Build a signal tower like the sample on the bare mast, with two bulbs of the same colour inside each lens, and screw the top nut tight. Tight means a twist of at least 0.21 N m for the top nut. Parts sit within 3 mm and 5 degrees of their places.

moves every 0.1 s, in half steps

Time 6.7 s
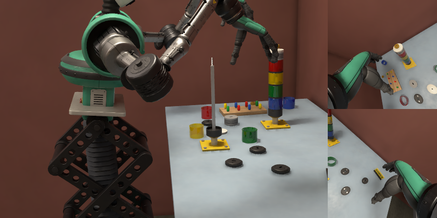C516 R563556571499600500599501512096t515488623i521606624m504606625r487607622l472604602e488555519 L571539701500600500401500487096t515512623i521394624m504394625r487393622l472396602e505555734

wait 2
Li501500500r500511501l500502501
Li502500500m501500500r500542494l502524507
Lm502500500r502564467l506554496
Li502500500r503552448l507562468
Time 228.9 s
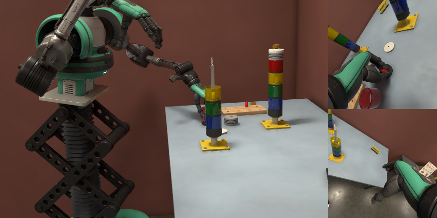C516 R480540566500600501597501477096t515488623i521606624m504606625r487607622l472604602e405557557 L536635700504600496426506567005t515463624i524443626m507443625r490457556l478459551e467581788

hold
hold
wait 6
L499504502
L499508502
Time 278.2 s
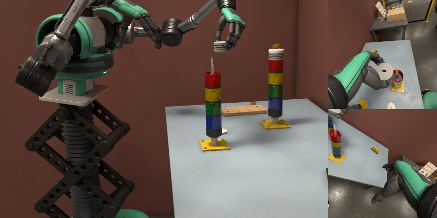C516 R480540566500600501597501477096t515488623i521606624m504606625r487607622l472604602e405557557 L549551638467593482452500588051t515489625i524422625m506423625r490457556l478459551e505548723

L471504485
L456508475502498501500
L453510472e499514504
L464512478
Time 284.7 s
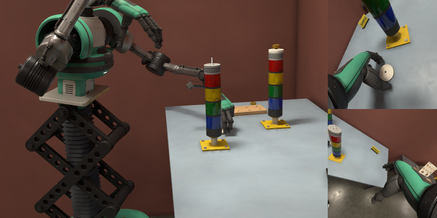C516 R480540566500600501597501477096t515488623i521606624m504606625r487607622l472604602e405557557 L549640670500600500453500588073t515498625i524410625m506409625r490460566l479461560e487587758

L500516500498500499500t500497500i500505500m500505500
L500508500t500497500i500505500m500505500
Lt500497500i500505500m500505500
Lt500497500i500505500
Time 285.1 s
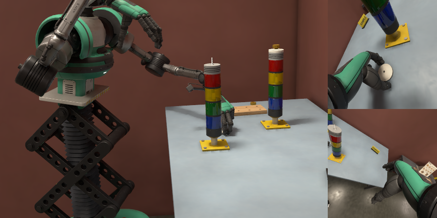C516 R479540566500600501597501477096t515488623i521606624m504606625r487607622l472604602e405557557 L549642670501600499453501588065t514496625i524417625m506415625r490460566l479461560e487588758

Lt501496500i500505500m500505500
Li500505500m500505500
Lt501496500i500505500
Lt500496500i500505500m500505500
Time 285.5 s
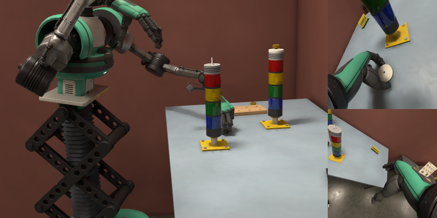C516 R479540566500600501597501477096t515488623i521606624m504606625r487607622l472604602e405557557 L549642670500600499453501588058t515494625i524422625m506420625r490460566l479461560e487588758

Lt500495500i500505500m500505500
Lt500499500i500501500
Lm500505500
Lm500505500
Lt500499500m501500500
Lt501493500i500503500m500501500r500500499l500500499
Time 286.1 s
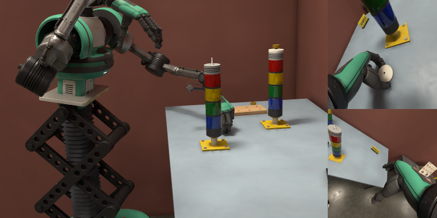C516 R479540566500600501597501477096t515488623i521606624m504606625r487607622l472604602e405557557 L549642670501600499453501588054t515494624i524424625m506425625r490460566l479461560e487588758

L499498502t501488499i500505499m500502499r500500497l500500497
L499488502t501486499i499506499m500504499l501500497
L501462498m500505499r500500497
L503424497t500487500i499508499m500507499r500500497l501499497
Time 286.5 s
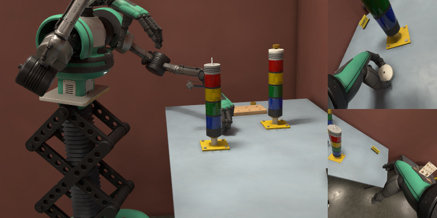C516 R480540566500600501597501477096t515488623i521606624m504606625r487607622l472604602e405557557 L549637670500600499453501588052t515491624i524424625m506424625r490460563l479461557e487587759

L504400488
L508392478r500500497
L511394468r500500497l500500498
L515396463
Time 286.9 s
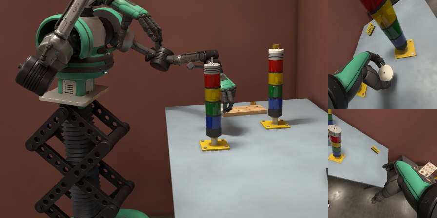C516 R479540566500600501597501477096t515488623i521606624m504606625r487607622l472604602e405557557 L551616665500600499453501588052t515492625i524425625m506425625r490460559l479460554e492581757

L516396461t501486499m500506498r500499497l500500498
L514396460
L514398460e535450456
L514398460r499499499l500499499
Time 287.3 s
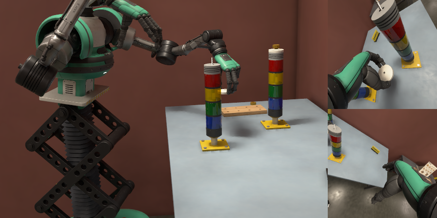C516 R479540566500600501597501477096t515488623i521606624m504606625r487607622l472604602e405557557 L554595657500600500453500588052t515492625i524425625m506425625r491459557l479460552e499573748

L514396460
L514396460
L516396461r500499499l500499499
L516396461
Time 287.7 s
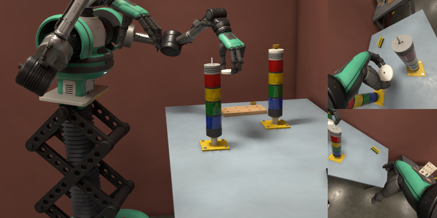C516 R480540566500600501597501477096t515488623i521606624m504606625r487607622l472604602e405557557 L557574649500600500453500589052t515492624i524425625m506425625r490458556l478459551e504561737

L507400459
L494406454
L477424453
L460450457
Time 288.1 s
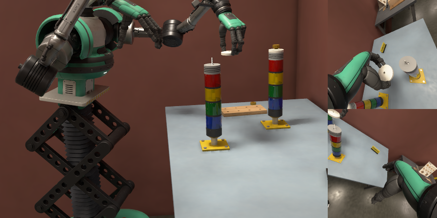C516 R480540566500600501597501477096t515488623i521606624m504606625r487607622l472604602e405557557 L554557640500600500453500588052t515492624i524425625m506425625r490458556l478458551e506549726

L457476468
L466490478
L480496489
hold
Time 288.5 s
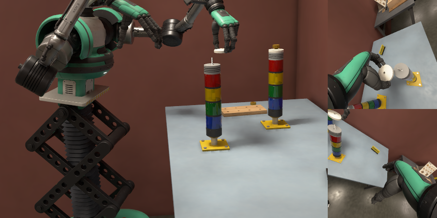C516 R480540566500600501597501477096t515488623i521606624m504606625r487607622l472604602e405557557 L548555636500600500453500588052t515492624i524425625m506425625r490458556l478458551e505548724

L497500500
hold
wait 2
L488502493
L473504486
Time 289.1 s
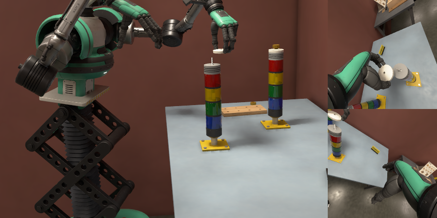C516 R480540566500600501597501477096t515488623i521606624m504606625r487607622l472604602e405557557 L547555635500600500453500588052t515492624i524425625m506425625r490458556l478458551e505549724

L456508478e500504497
L452510477
L464512484
L482514493
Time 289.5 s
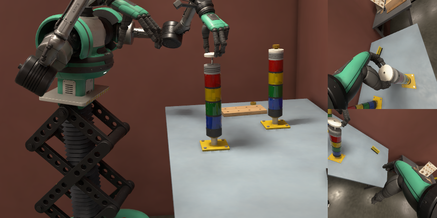C516 R479540566500600501597501477096t515488623i521606624m504606625r487607622l472604602e405557557 L539557631501600500453500588052t515492624i524425625m506425625r490458556l478458551e505550723

L496512499
L500510500
L500506500
L500502500
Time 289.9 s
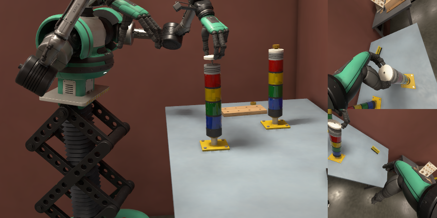C516 R480540566500600501597501477096t515488623i521606624m504606625r487607622l472604602e405557557 L539559631500600500453500588052t515492624i524425625m506425625r490458556l478458551e505552724

hold
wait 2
L500510500
L500522500
L499528502
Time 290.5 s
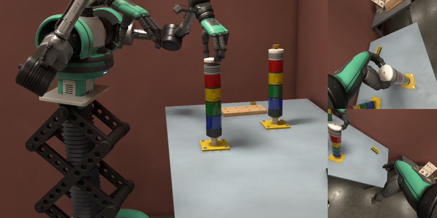C516 R479540566500600501597501477096t515488623i521606624m504606625r487607622l472604602e405557557 L539562631500600500453500588052t515492624i524425625m506425625r490458556l478458551e505553724

L499524502
L499514502
hold
L500500500
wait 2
Lt501493500i500503500m500503500
L500500500500498500500t500499500i500500501m500500501
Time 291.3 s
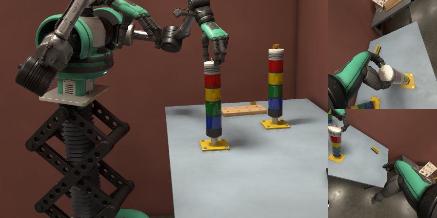C516 R479540566500600501597501477096t515488623i521606624m504606625r487607622l472604602e405557557 L539565631500600500453500588052t515492624i524425625m506425625r490458556l478458551e505555725

Lt500501500i500499500m500499500
L500500500500500500500t500502500i500499500m500498500
Lt500502500i500498499m500498499
Lt500503500i500497500m500497500
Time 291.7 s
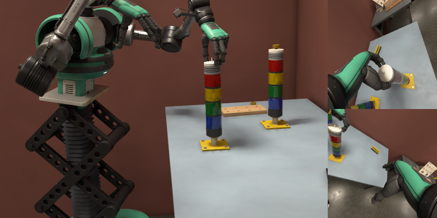C516 R480540566500600501597501477096t515488623i521606624m504606625r487607622l472604602e405557557 L539565631500600500453500588057t515495624i524423625m506423625r490458556l478458551e505555725

Lt500506500i500489500m500489500r500500503l500501503
L500496500t500504500m500489500r500501504
L499482502t500501500i500492500r500502507l501502506
L500462503t500497500
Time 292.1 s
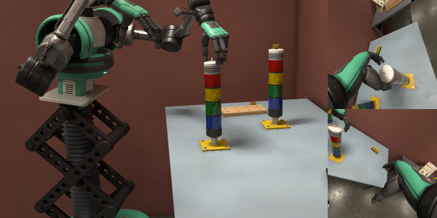C516 R480540566500600501597501477096t515488623i521606624m504606625r487607622l472604602e405557557 L539563631500600500453501588071t515499625i524412626m506412625r490459561l478460555e505555725

L504436514500498500500t500496500r500500504l500500503
L510422529502494501500r500500502l500500502
L521444563500486500500r500500502l500500502
L531480592500480500500r500500502
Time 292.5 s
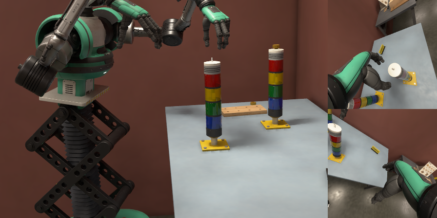C516 R479540566500600501597501477096t515488623i521606624m504606625r487607622l472604602e405557557 L542551640501600500447500585068t515495625i524412626m506412625r490459565l478461558e506548726

L537506610500476500500r500500502
L539510611502476501500e499514584
L538514608502476501500
L538518605502476501500
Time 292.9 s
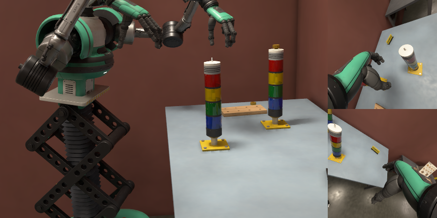C516 R480540566500600501597501477096t515488623i521606624m504606625r487607622l472604602e406557557 L550553662500600500434500575068t515495625i524412626m506412625r490459566l478461559e506552743

L539526604502476501500
L542534604502476501500
L542542601501476498500
L543548596501474498500
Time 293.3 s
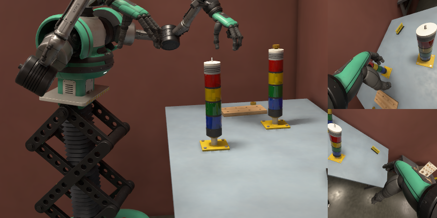C516 R480540566500600501597501477096t515488623i521606624m504606625r487607622l472604602e405557557 L558561683501600500422500562068t515495624i524412626m506412625r490459566l478461559e502557758

L542554591500476500500
L542560588502476501500
L542564585502476501500
L542564585500476500500e471514549
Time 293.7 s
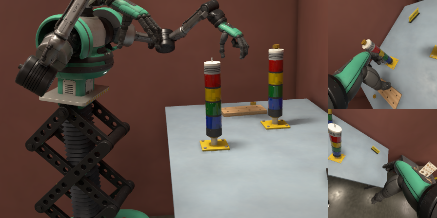C516 R480540566500600501597501477096t515488623i521606624m504606625r487607622l472604602e405557557 L567573701500600500412500548068t515495625i524412626m506412625r490459566l478461559e496562768

L542564585500476500500
L542564588501476498500
L542566585501476498500
L542566585500476500500l500500501
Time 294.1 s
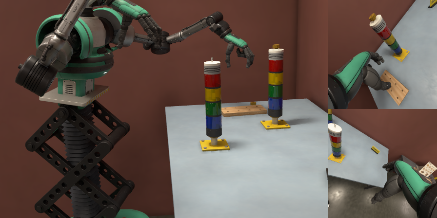C516 R480540566500600501597501477096t515488623i521606624m504606625r487607622l472604602e405557557 L576586718500600500405500533068t515495624i524412626m506412625r490459566l478461559e491565776

L542564585500476500500
L543564586501474498500
L542564585501474498500
L542564585500476500500
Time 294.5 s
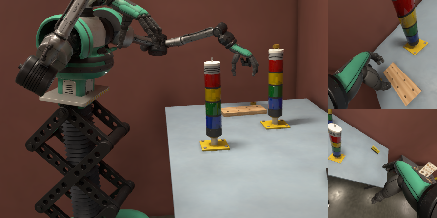C516 R480540566500600501597501477096t515488623i521606624m504606625r487607622l472604602e405557557 L585600735500600500401500515068t515495624i524412626m506412625r490459566l478461560e488567779

L543564586500476500500
L542564585501476498500
L542566585501476498500
L541566582501476498500
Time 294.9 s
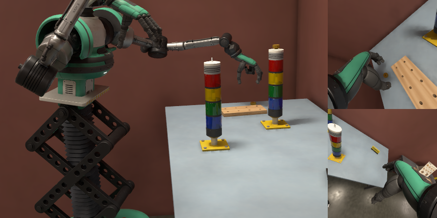C516 R480540566500600501597501477096t515488623i521606624m504606625r487607622l472604602e405557557 L594613753499600500400499499068t515495624i524412626m506412625r490459566l478461560e488570778

L540568578501476498500
L536572567501480498500
L523576544501488498500
L511572519501494498500
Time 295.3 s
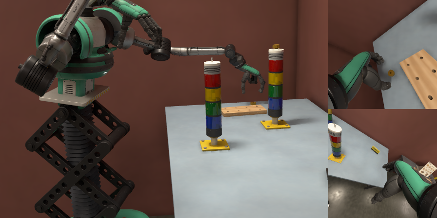C516 R480540566500600501597501477096t515488623i521606624m504606625r487607622l472604602e405557557 L600628765499600500401499487068t515495625i524412626m506412625r490459566l478461560e491572771

L503554503
L501534498
hold
hold
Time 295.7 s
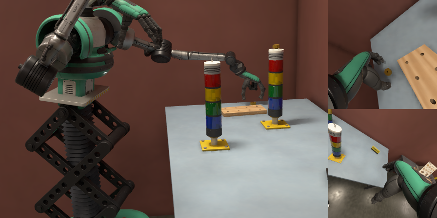C516 R480540566500600501597501477096t515488623i521606624m504606625r487607622l472604602e405557557 L600634765500600500401500486068t515495625i524412626m506412625r490459566l478461560e492574768

L500500500
hold
hold
hold
L500508500t500498500i500502500m500503500
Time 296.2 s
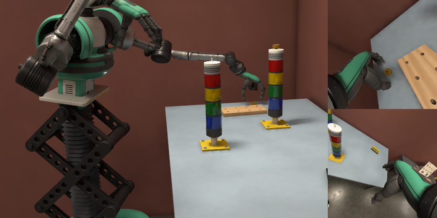C516 R480540566500600501597501477096t515488623i521606624m504606625r487607622l472604602e405557557 L600634765500600500401500486068t515495624i524412626m506412625r490459566l478461560e492574768

L501518498t500496500i500504500m500505500
L501526498t500496500m500505500
L501526498t500496500i500504500m500505500
L500522500t500496500i500504500m500505500
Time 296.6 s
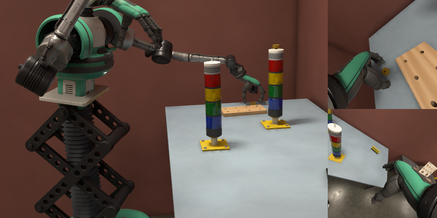C516 R480540566500600501597501477096t515488623i521606624m504606625r487607622l472604602e405557557 L600639765500600500401500486060t515491625i524416626m506417625r490459566l478461560e493575765

L500514500t500496500i500504500m500505500
L500508500t500496500i500505500m500505500
Lt500496500i500505500m500505500
Lt500496500i500505500m500505500
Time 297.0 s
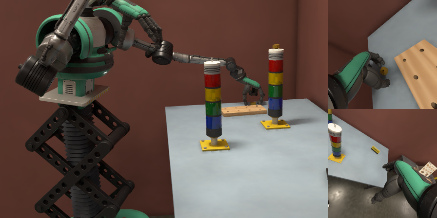C516 R480540566500600501597501477096t515488623i521606624m504606625r487607622l472604602e405557557 L600641765500600500401500486049t515487625i524422626m506423625r490459566l478461560e493575764

Lt500496500i500506500m500505500
Lt500496500i500506500m500505500
Lt500496500i500506500m500505500
Lt500495500i500506500m500505500
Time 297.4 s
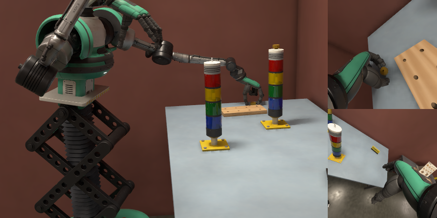C516 R480540566500600501597501477096t515488623i521606624m504606625r487607622l472604602e405557557 L600641765500600500401500486038t515482625i524429626m506429625r490459566l478461560e493575764

Lt500495500i500506500m500505500
Lt500495500i500507500m500505500
Lt500495500i500507500m500505500
Lt500495500i500507500m500505500
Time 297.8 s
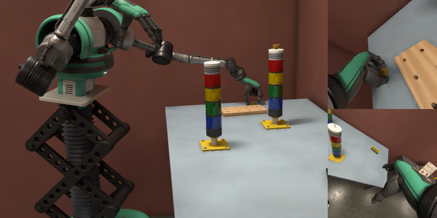C516 R480540566500600501597501477096t515488623i521606624m504606625r487607622l472604602e405557557 L600641765500600500401500486026t515476625i524436626m506435625r490459566l478461560e493575764

Lt500495500i500507500m500505500
Lt500500499i499502499m500505500
Lt500496499i499504498m500501499
Lt501491498i499505498m500502498r500500498l501500499
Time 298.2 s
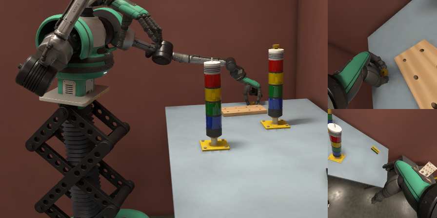C516 R480540566500600501597501477096t515488623i521606624m504606625r487607622l472604602e405557557 L600641765500600500401500486022t515477624i524439626m506439626r490459566l478461560e493575764

Lt501485497i499507498m500503498r500500497l501500497
Lt501485497
L500492500i498508498m500504498r500500497
L500482500m500505498r500500497l501500498
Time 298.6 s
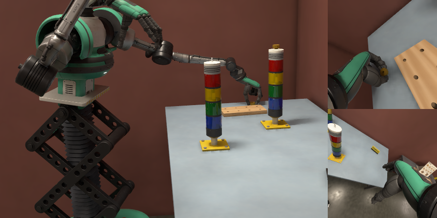C516 R480540566500600501597501477096t515488623i521606624m504606625r487607622l472604602e405557557 L600641765500600500401500486020t515474624i524439626m506438625r490460563l479461557e493575764

L500462500t501488497l501500498e491486524
L500440500r500500497l500500498
L500434500l500500498
L498450499
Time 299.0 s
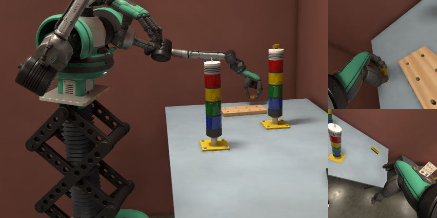C516 R480540566500600501597501477096t515488623i521606624m504606625r487607622l472604602e405557557 L600631765500600500401500486020t515474624i524439626m506439625r490460560l479460555e492572769

L498472499r500499497l500499498
hold
hold
Lr499499498l500499498
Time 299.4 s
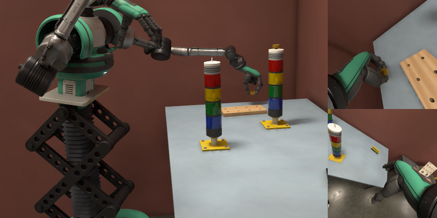C516 R480540566500600501597501477096t515488623i521606624m504606625r487607622l472604602e405557557 L600628765500600500401500486020t515474624i524439626m506439625r490459557l479459553e492571770

L500498500
B500500501
B504494507
B512484518
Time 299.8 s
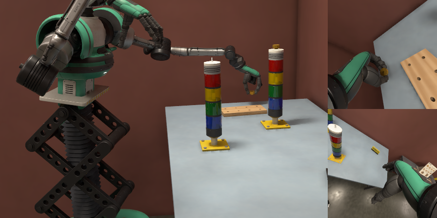C516 R481539567500600501598500479096t515488623i521606624m504606625r487607622l472604602e407557556 L599627766500600500401500485020t515474624i524439626m506439625r490458556l478459551e491571770

L501500498500500500500 B521472532
B528463544
B534455553
B538450559
